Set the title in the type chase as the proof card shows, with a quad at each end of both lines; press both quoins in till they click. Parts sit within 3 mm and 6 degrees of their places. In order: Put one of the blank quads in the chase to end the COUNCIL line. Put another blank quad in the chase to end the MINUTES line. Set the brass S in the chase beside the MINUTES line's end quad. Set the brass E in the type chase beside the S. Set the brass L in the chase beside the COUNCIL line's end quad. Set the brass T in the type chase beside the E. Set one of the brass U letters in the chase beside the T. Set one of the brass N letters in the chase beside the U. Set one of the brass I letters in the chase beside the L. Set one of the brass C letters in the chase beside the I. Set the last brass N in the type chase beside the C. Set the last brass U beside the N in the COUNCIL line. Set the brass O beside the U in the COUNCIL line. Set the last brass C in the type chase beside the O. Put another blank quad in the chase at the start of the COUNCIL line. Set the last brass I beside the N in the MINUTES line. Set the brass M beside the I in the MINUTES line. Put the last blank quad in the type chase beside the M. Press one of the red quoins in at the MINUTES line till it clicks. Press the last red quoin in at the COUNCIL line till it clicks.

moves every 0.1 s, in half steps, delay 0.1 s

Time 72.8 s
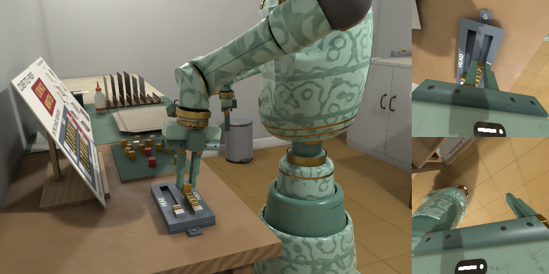C518 R523610647500600500504500600110e591532656 L489580424484598493593517532016e554493396

L506504502500500498500
L502506498503500486500
L498510498509500476500
L498512498509500478500
L500510498505500486500
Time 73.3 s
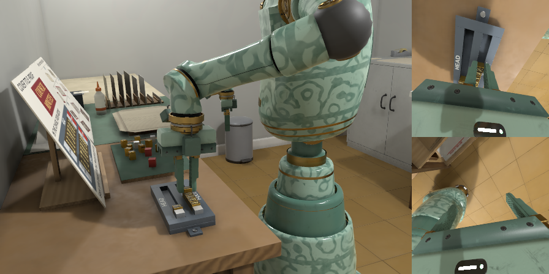C518 R523610647500600500504500600110e591532656 L490582423498600498594503533016e554506397

L500504498502500494500
hold
hold
L500500500500500500510
hold
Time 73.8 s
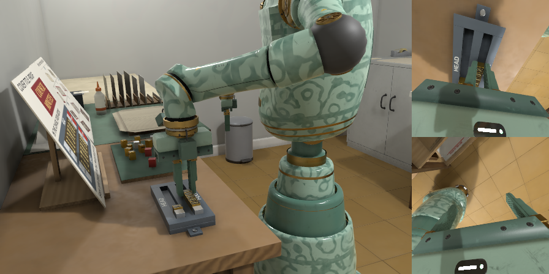C518 R523611647500600500504500600110e591532656 L490583423501600499594500533026e554509398

hold
hold
L500496500
L502484500
L500472504500498500500
L497472518500486500500
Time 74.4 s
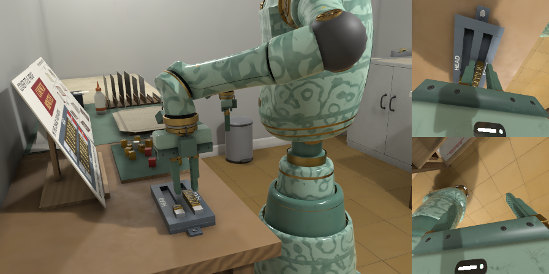C518 R523610647500600500504500600110e591532656 L490580423501600498594500534026e554506397

L492476540500470500500
L484482577500450500500
L476486613500434502500
L471490634500424502500
L469494642500420502500e413576565
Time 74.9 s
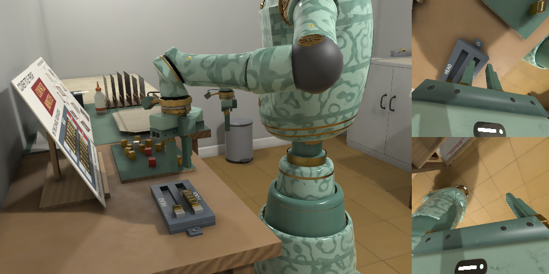C518 R523611647500600500504500600110e591532656 L484575447501600499566500575026e542521405

L469496642500420502500e408562575
L469496642502420502500e404544581
L471502642502422502500e408532587
L473510636502422500500e417526592
L478514615502428500500e438520583
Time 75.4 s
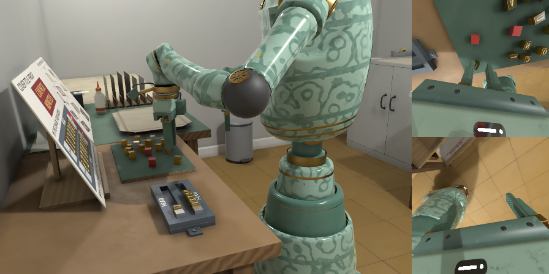C518 R523611647500600500504500600110e591532656 L476576485501600499499501600026e516533428

L483516587502440502500
L491510549502462502500
L497504518502482500500
L500502504
hold
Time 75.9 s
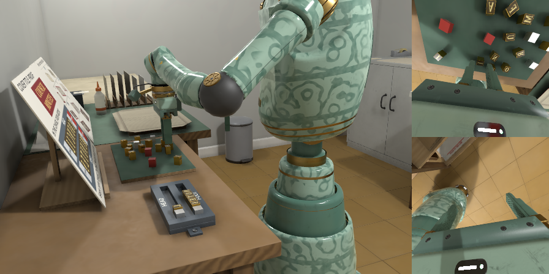C518 R523611647500600500504500600110e591532656 L473578498501600499469501595026e510534438

hold
L502500498
hold
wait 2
L502508498
L502516496
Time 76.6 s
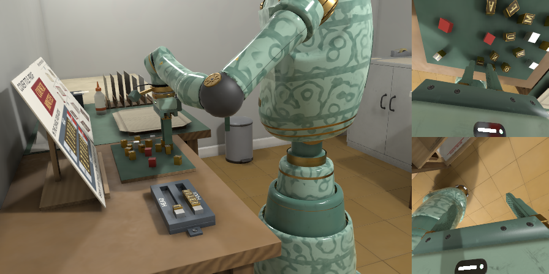C518 R523611647500600500504500600110e591532656 L473579498501600500469500595026e511535437

L502520498500500502500
L500518500
L500514500
L500506500500500500474
L500502500
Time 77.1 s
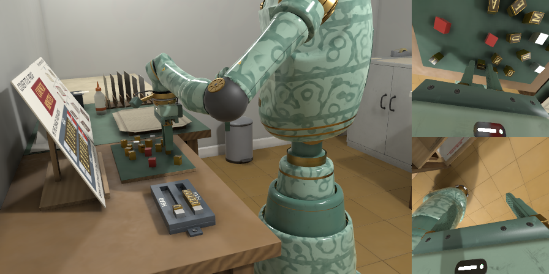C518 R523611647500600500504500600110e591532656 L473583498500600500469500595026e512537438

hold
hold
L500498500
L500484500
L502466500
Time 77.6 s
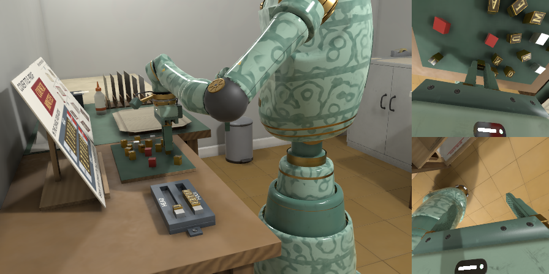C518 R523611647500600500504500600110e591532656 L473582498500600500469500595016e512536438

L502462494500504500500
L503466484500510500500e499486484
L506474454498528502500
L510480417496548504500
L516486383496562506500
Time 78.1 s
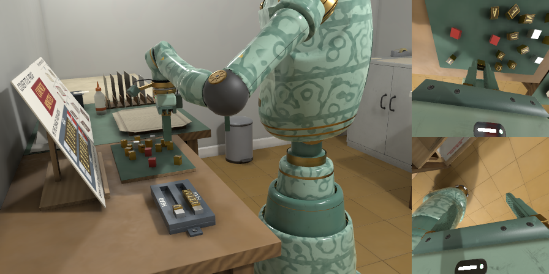C518 R523611647500600500504500600110e591532656 L474574487498600499490501600016e515532429

L519490361496568506500e589480407
L518492353492570504500e597472411
L518494349490570505500e600456417
L518496349490570505500
L520500349490572505500
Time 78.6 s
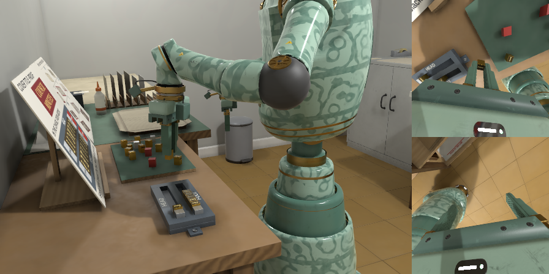C518 R523611647500600500504500600110e591532656 L480572448491600497552507585016e541521405

L520506351488572505500
L519510357488570505500
L514512381488564505500
L507512411490554505500
L505508448494534502500
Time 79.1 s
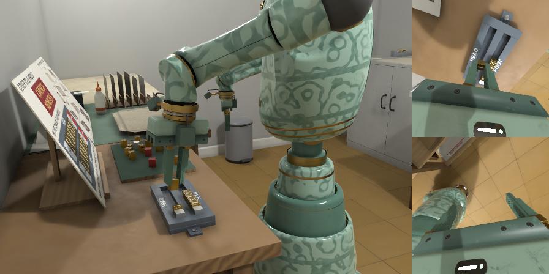C518 R523611647500600500504500600110e591532656 L484575414485599495591516538016e553486396

L503502478496514502500
L502500494
hold
hold
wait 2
L502512498
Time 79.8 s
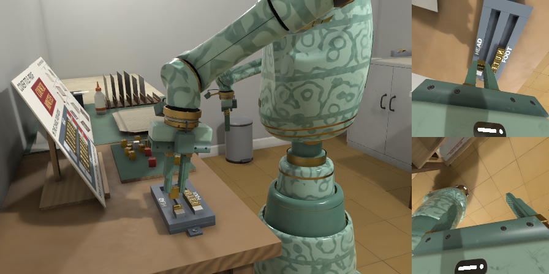C518 R523611647500600500504500600110e591532656 L485575410484598494593518532016e553483396

L502524496
L502524496
L502518500
L504510502
L504504502500500498500
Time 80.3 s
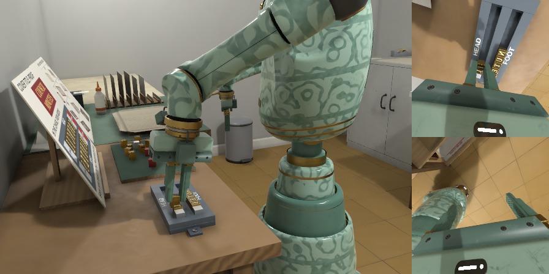C518 R523610647500600500504500600110e591532656 L485581410484598494593517533016e553489396

L500504500503500488500
L500510498509500478500
L500512496509500478500
L500510498505502484500
L500506500
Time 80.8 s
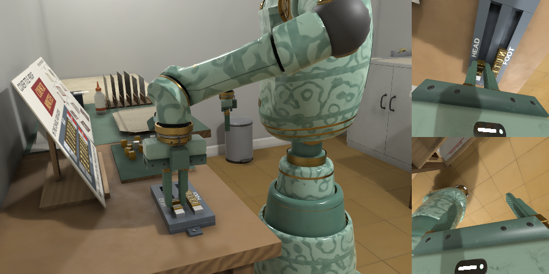C518 R523610647500600500504500600110e591532656 L485583409498600500594502533016e553506397

hold
L500500500
hold
L500500500500500500510
hold
hold
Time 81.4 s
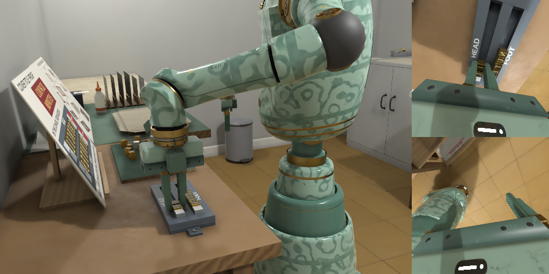C518 R523611647500600500504500600110e591532656 L485583409500600500595500532026e553507398

hold
L500496500
L500486500
L500474504
L495470518
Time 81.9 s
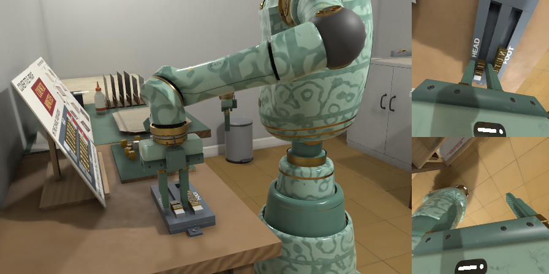C518 R523610647500600500504500600110e591532656 L485580410500600500595500532026e553505397

L488474539
L476482573
L466488608500498500500
L459490626
L455492633
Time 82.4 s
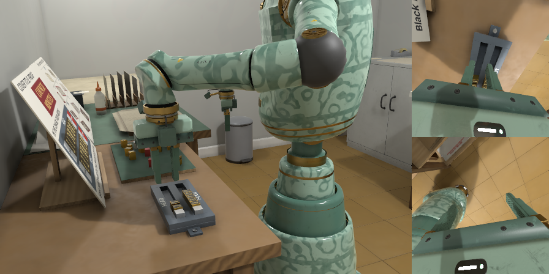C518 R523611647500600500504500600110e591532656 L477576432500600500594500534026e544518403

L453496637
L455498639e412554577
L457496638e412544585
L457498636e415532591
L457498636e419522596
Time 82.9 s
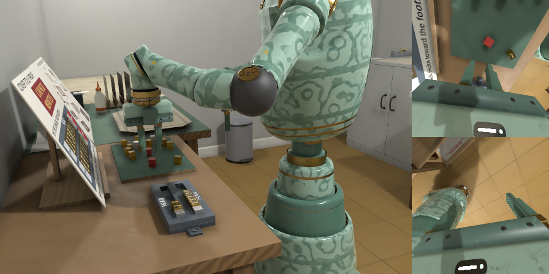C518 R523611647500600500504500600110e591532656 L464575470500600499594500533026e519531424

L457498634502498500500e425514602
L457500634e432508610
L457500636e440504619
L457504634500498502500
L459510630
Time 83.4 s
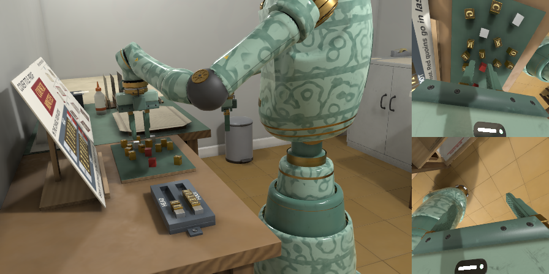C518 R523611647500600500504500600110e591532656 L452575507501600499594500535026e500533456

L468516610
L476516581
L484512545
L493508516
L498504502
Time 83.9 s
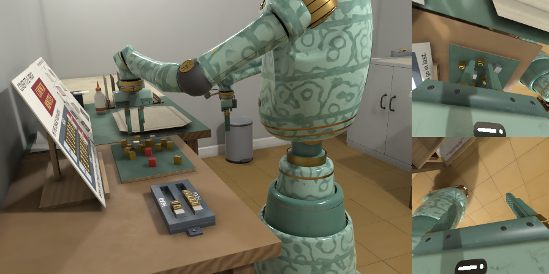C518 R523611647500600500504500600110e591532656 L446578526500600499594500535026e496530475

hold
hold
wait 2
L502508500500502500500
L504516500500504500500
L504520500
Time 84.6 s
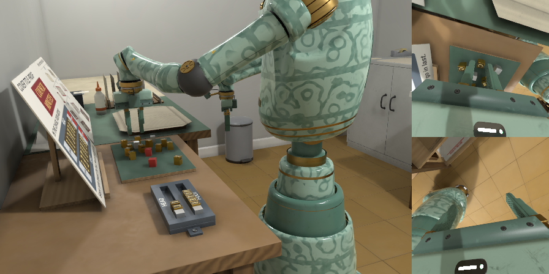C518 R523611647500600500504500600110e591532656 L446580526500600500594500534026e497531475

L500520498
L500514500
L502506500500500500474
hold
L500500500
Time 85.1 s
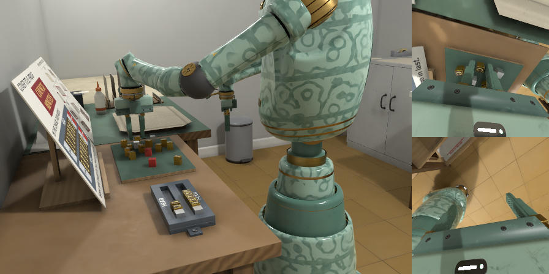C518 R523611647500600500504500600110e591532656 L446584526500600499594500533016e498532476

hold
L500496500
L500482500
L500468498
L502462496
L505466486
